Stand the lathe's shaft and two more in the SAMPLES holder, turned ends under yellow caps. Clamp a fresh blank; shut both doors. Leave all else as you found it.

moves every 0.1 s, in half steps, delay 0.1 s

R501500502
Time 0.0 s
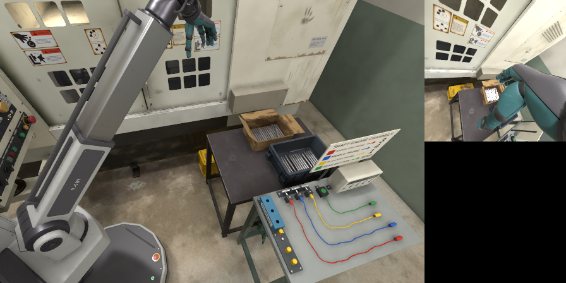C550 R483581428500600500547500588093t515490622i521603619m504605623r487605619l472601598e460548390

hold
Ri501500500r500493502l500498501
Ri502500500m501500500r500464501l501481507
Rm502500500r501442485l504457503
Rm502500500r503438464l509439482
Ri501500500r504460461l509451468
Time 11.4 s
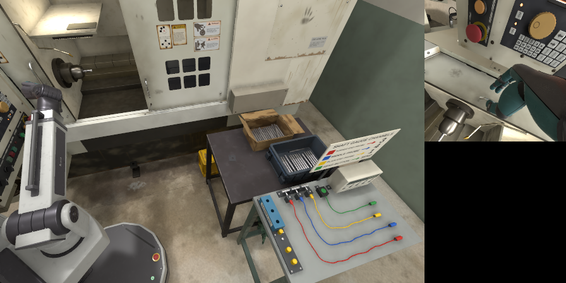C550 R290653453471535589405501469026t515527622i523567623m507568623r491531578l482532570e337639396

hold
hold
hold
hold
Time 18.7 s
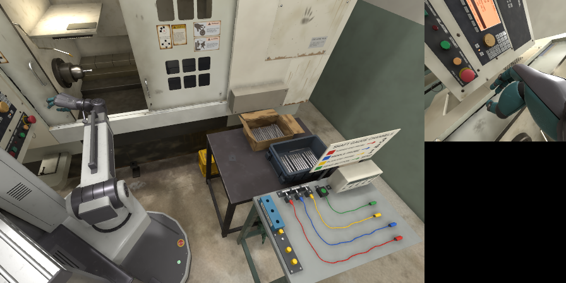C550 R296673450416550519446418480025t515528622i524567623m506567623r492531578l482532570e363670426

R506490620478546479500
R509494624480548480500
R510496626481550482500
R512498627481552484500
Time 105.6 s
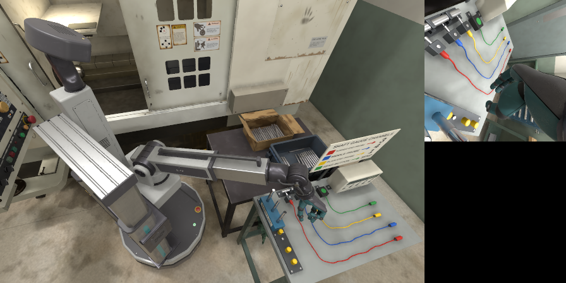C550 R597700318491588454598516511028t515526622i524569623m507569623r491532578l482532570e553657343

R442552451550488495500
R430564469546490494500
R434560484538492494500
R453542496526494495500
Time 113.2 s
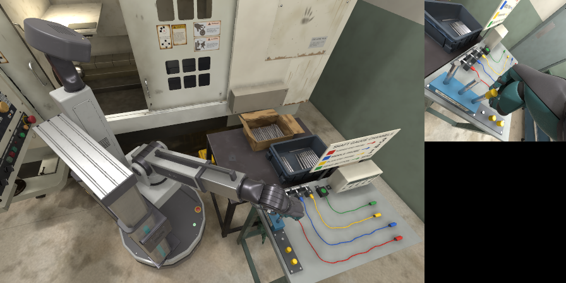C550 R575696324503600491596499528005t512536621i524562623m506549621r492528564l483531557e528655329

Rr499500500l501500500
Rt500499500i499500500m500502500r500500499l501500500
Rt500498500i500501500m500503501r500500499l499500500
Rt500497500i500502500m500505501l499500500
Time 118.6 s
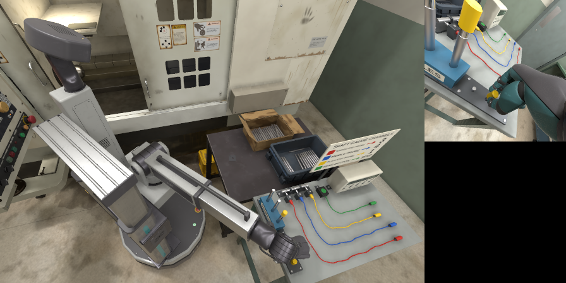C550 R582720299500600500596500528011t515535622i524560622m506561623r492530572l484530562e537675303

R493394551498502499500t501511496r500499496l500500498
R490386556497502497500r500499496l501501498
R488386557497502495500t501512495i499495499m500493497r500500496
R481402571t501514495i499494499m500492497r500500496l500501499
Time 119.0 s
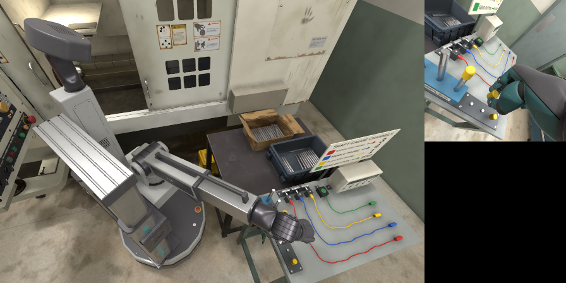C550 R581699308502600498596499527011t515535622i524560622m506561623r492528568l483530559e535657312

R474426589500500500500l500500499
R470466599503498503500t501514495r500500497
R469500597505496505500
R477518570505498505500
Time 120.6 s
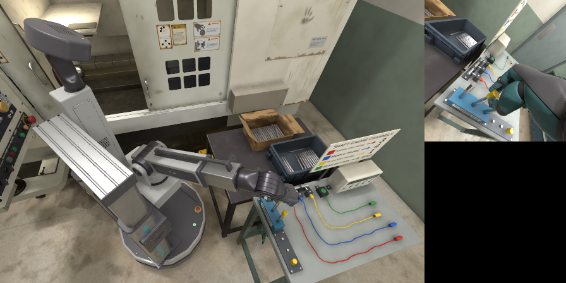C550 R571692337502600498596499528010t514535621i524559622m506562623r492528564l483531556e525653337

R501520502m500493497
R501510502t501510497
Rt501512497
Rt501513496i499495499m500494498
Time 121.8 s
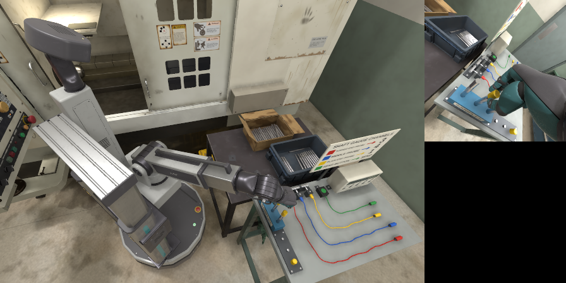C550 R571697337502600498596498528014t515533622i524560622m506562623r492528565l483531556e524657337

Rt500493500i500508501m500507500r500500503l500500503
Ri500507500m500507500r500499505l499500508
Ri500505500m500504500r499502508l499500507
Ri500502500r499501506l500501509
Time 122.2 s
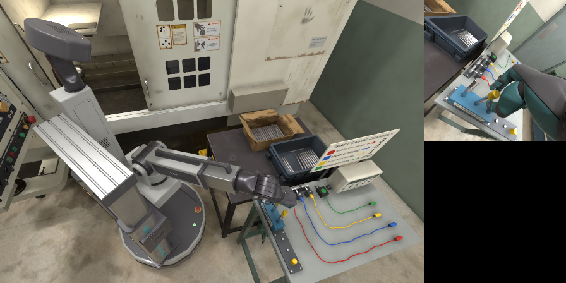C550 R571697337502600498596499528026t515527622i524567623m506568623r492528567l483530559e524657337

Ri500501499r499501504
Rt501500500r500501503l500501505
Rr500501503l500502504
R501496502l500501502
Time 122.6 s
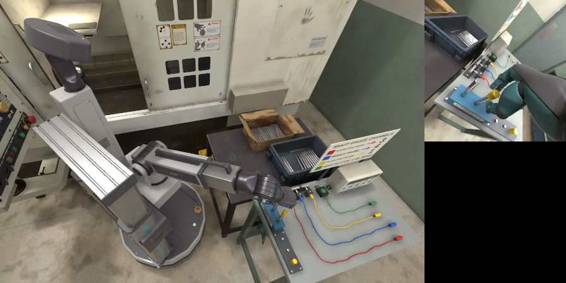C550 R571697337502600498596499528029t515526622i524569623m507569623r492530575l482531567e524657337

R501486502r499501502l500501502
R501470498
R505450480499500498500
R514440457499500496500
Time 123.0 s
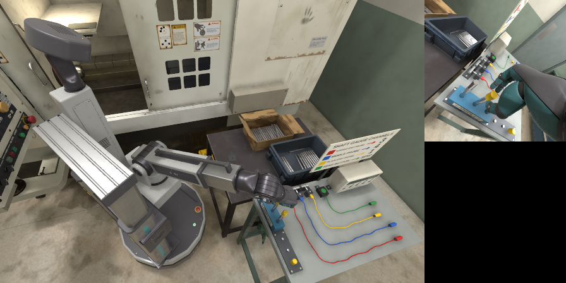C550 R571694336502600498596498528029t515526622i524569623m507569623r491531578l482532570e525654337

R525454421497500495500
R533482394
R533526390500500500500
R530564399503498503500
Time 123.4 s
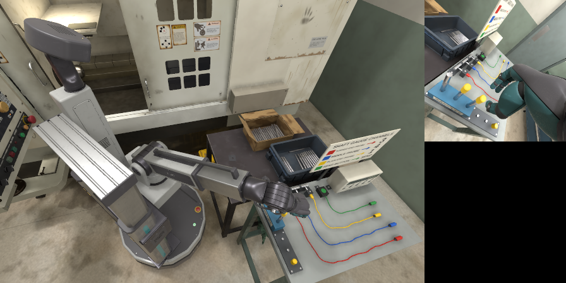C550 R576685320505600497596496528029t515526622i524569623m507569623r491531578l482532570e529646322

R526588409
R523596413501500504500
R521592420502502506500l501500501
R520582427
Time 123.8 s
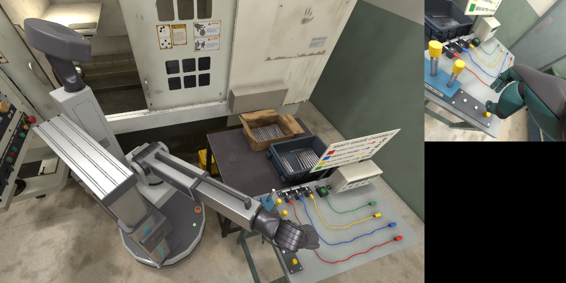C550 R582702299502600500596498529029t515526622i524569623m507569623r491531578l482532570e537660302

R515560445
R508536469498502501500
R503516489
R501504498500500500500
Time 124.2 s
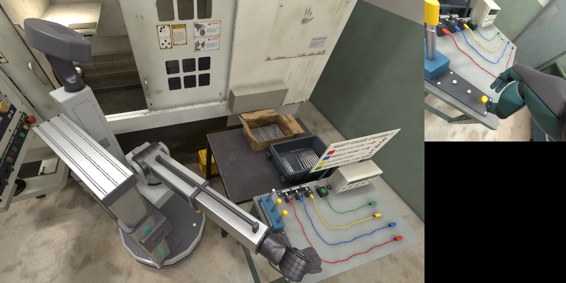C550 R586716286500600501596500528029t515526622i524569623m507569623r491531578l482532570e542671291

R501498502
hold
hold
hold
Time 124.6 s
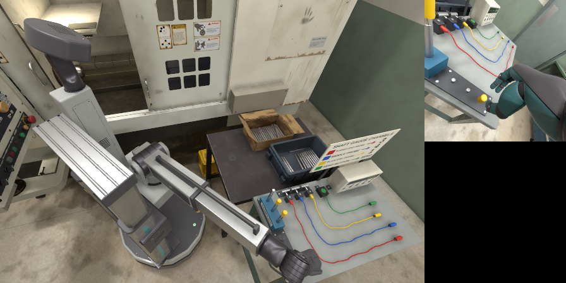C550 R586716286500600501596500528029t515526622i524569623m507569623r491531578l482532570e542671290

hold
hold
R501498504
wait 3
R497508505
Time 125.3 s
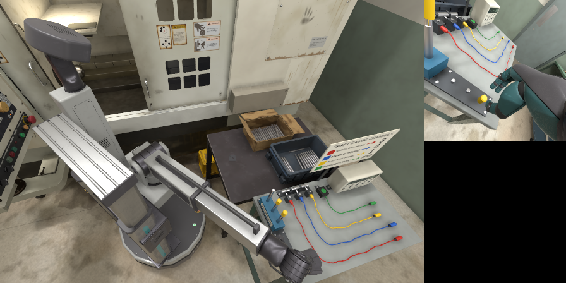C550 R586716286500600501596500528029t515526622i524569623m507569623r491531578l482532570e542671290

R496520507498500501500
R496532509
R498540509
R499536504
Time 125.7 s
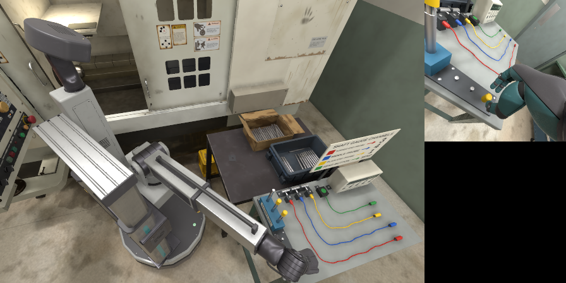C550 R586722287500600500596500528029t515526622i524569623m507569623r491531578l482532570e541675291

R499526502
R499514502
hold
hold
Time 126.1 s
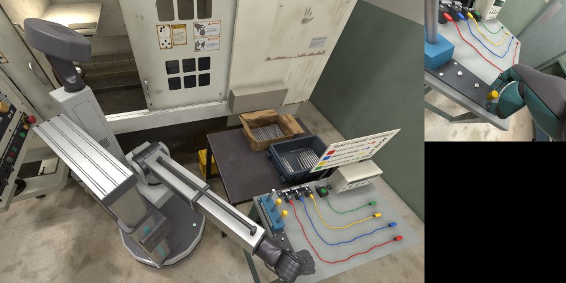C550 R586727287500600500596500528029t515526622i524569623m507569623r491531578l482532570e541681292

hold
Rt500504500i500499500m500496500
Rt500505500i500497500m500495500
Rt500505500m500495500
Rt500505500i500497500m500495500
Rt500505500i500497500m500495500
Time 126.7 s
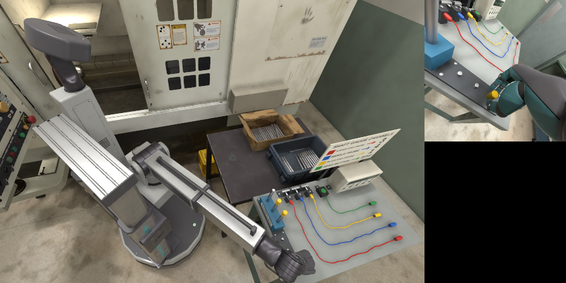C550 R586727287500600500596500528021t515530622i524567623m506565623r491531578l482532570e541680292

Rt500505500m500495500
Rt499500500i500497500m500497500
Ri500497500m500500499
Ri500497500m500500499
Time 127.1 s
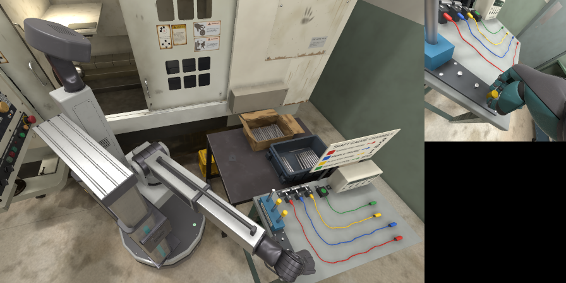C550 R586727287500600500596500528015t516533623i524564623m507561624r491531578l482532570e541680292

Ri500497499
Ri500497500
hold
hold
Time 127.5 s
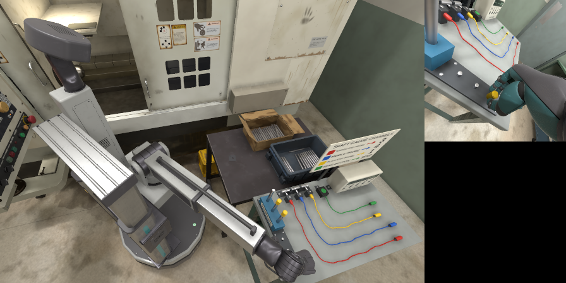C550 R586727287500600500596500528015t515532622i524561622m507562623r491531578l482532570e541680292

Ri500498499
Rt501505498i499500500m500498499
Rt501510497i499498500m499496499r501499496l501500497
R501490502t501508498i499499500m500497499l502499496
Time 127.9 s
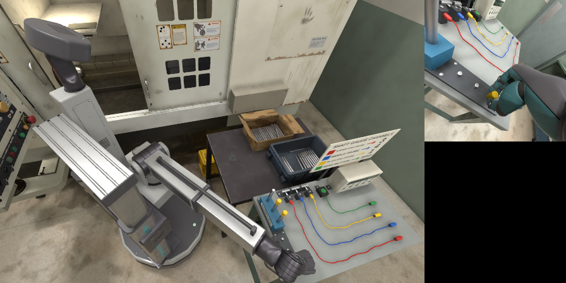C550 R586727287500600500596500528014t515532622i524560622m507562623r491531578l482532570e541680292

R501474502i499496499m500496499r500499496
R497454511t500507498i499495499m500495498r500499496l502499496
R493438529498502499500t501508497r500499496l501499496
R488420549t501509497r500499496l501499496
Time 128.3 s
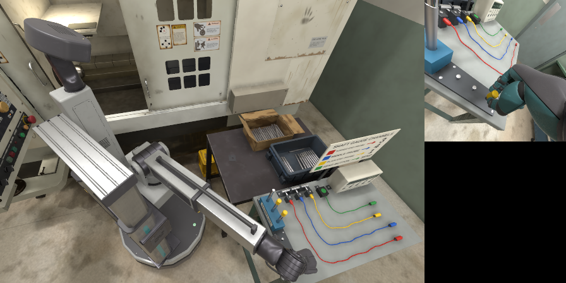C550 R585722288500600500596500528012t515534622i523560622m507561623r492530575l483531566e541676292

R482406567499502496500r500499496l501499496
R480396575499502496500t501510497i499495499m500495498r500499496l501500497
R479394578497502497500t501512496m500494498r500499496
R478400584497502497500i499494498m500493497r500499496l500501498
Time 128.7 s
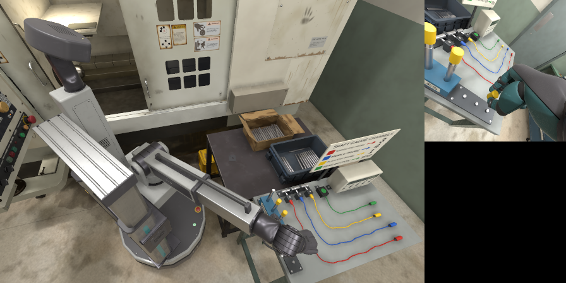C550 R582702300502600498596498526011t515534622i523560622m506561623r492529570l484530561e536660305

R477412595499500496500r500499496
R474436608502500499500r500500496l500501498
R469464620505498503500i499495499
R467492620506496507500
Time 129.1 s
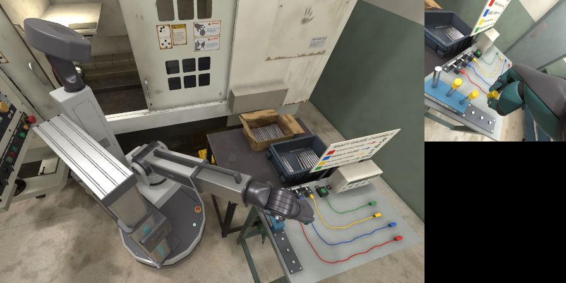C550 R576683321505600497597496525011t515534622i523559622m507560622r492528567l483531558e529645324

R466512616504496507500r500501497
R473520594503498505500
R483518562503498503500
R493512535
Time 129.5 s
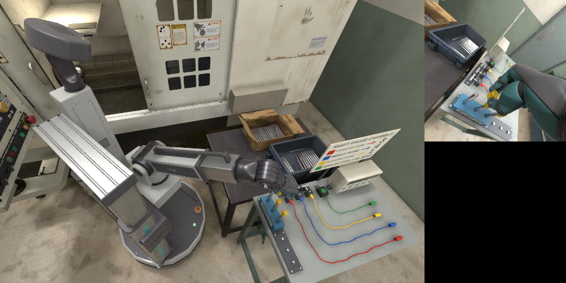C550 R569684344501600499596499527011t515534622i523559622m507560622r492529565l483531557e523646343

R498506515
hold
hold
hold
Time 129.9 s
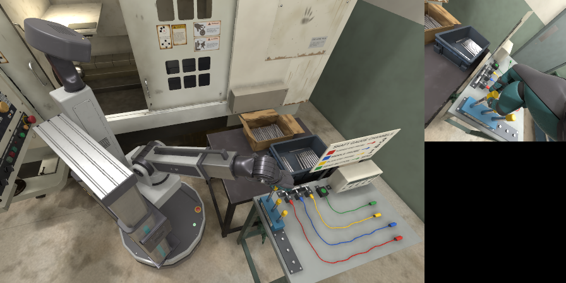C550 R568686349500600500596500528011t515534622i523559622m507560622r492529564l483531557e522648346

hold
hold
R501502502
hold
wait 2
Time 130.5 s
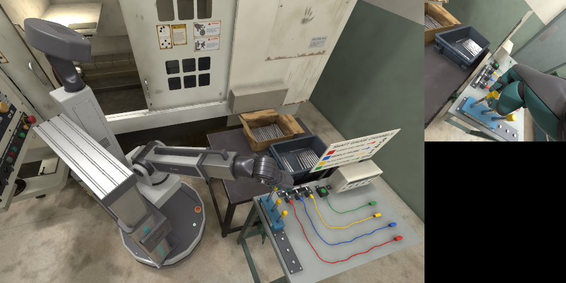C550 R568686348500600500596500528011t515534622i523559622m507560622r492529564l483531557e522648346

R501510502501500502500
R501520502
R501522502
R499520502
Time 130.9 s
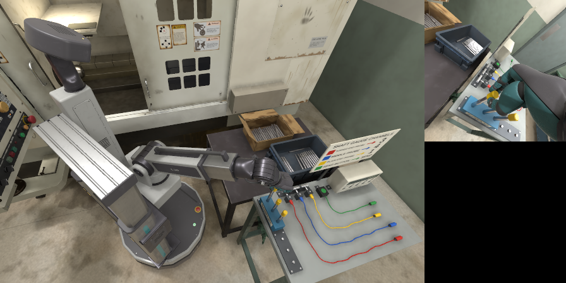C550 R568689348499600500596501528011t515534622i523559622m507560622r492529564l483531557e522650346

R501524502
R501530502
R501526502
R501518502
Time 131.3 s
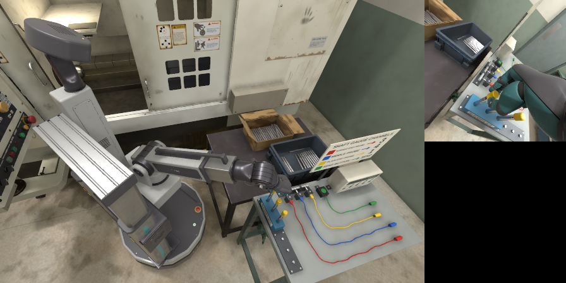C550 R568695348499600500596501528011t514534622i523559622m507561622r492529564l483531557e522654346

R501510502
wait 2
Rt500506498i500498500m499497499r500500499
Rt500501500i500501500m500501500r500500499
Rt500499500r499500500
Rr499500500
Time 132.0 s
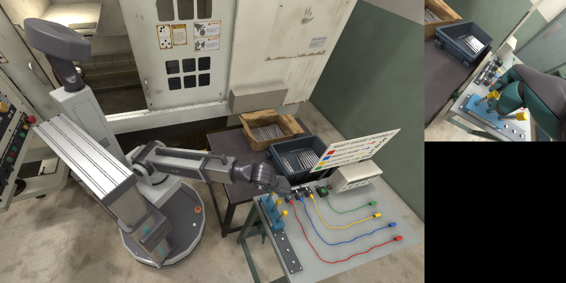C550 R568696348500600500596500528012t514534622i523559622m506561622r492529564l483531557e522656346

Rt500499500i500501500m500501500r500500499
Rt500499500i500501500r500500499
Rt500496500i500505501m500505500
hold
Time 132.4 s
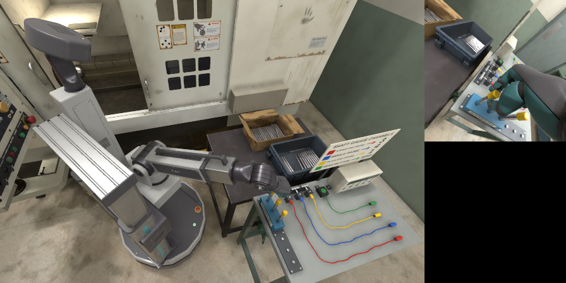C550 R568697348499600500596501528015t514532622i523561623m507563622r492529565l483531557e522657346

Rt500498500i500504500m500503500r500500503l500500502
Rt501500500i500502500r500501507l500500506
R501492502r499501505l499500510
R501480502r499500503l500500506
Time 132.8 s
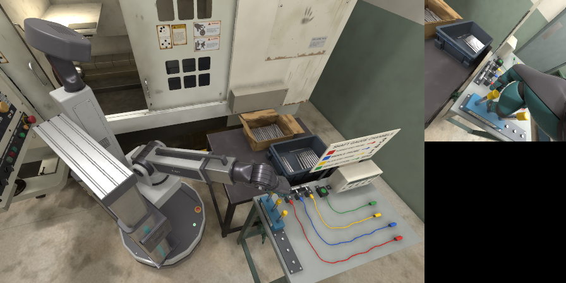C550 R568697348499600500596501528022t514529622i523566623m507566622r492529569l483531560e522657346

R505474519501500502500r499501503l500500506
R510474547r500501503l501500504
R518484578503502503500r500501503
R529504602503504505500r500501503l500501502
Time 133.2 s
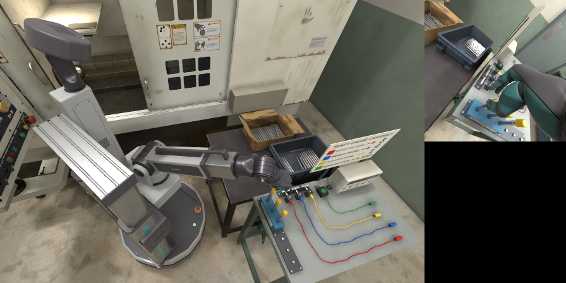C550 R569691355498600501596501528022t515529622i523566623m507566622r492530574l482531567e523652350

R535516617503504505500r500501503l500501502
R536522623503502505500l500501502
R537522620502502506500l500501502
R537522620501504504500l500501502
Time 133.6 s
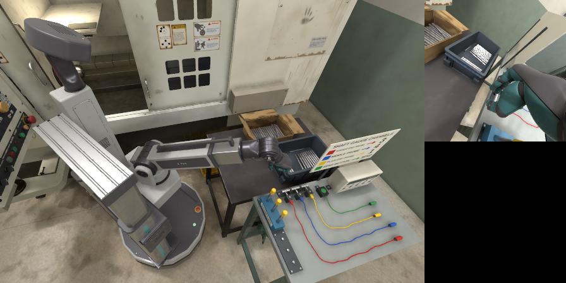C550 R576695380493600503597506525022t515529622i523566623m507566622r492531578l482531569e530654369

R537524620501504504500
R537524620501504504500
R537524619501504502500
R536524621500504500500
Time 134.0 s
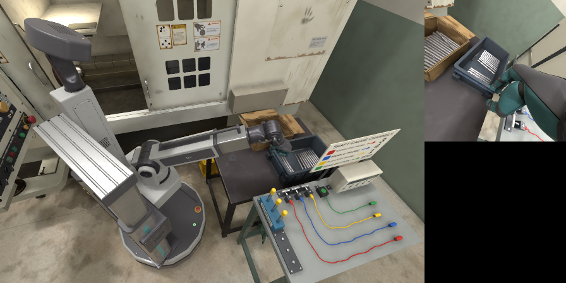C550 R584700406490599503597509522022t515529622i523566623m507566622r492532578l482532570e539657391

R536524621500504500500
R537522620500506500500
R537524619500506500500
R537524619499506498500
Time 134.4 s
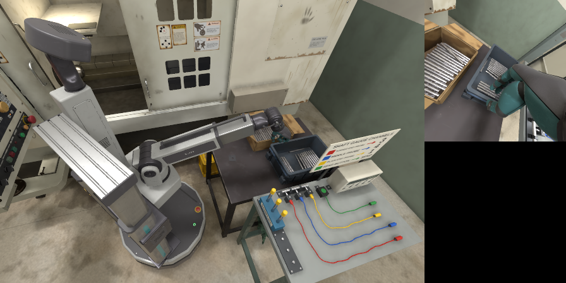C550 R591705432489599502598510518022t515529622i523566623m507566622r492532578l482532570e546661414

R537524620497508497500
R537522620497508497500
R536522621498508494500
R535524619498508494500
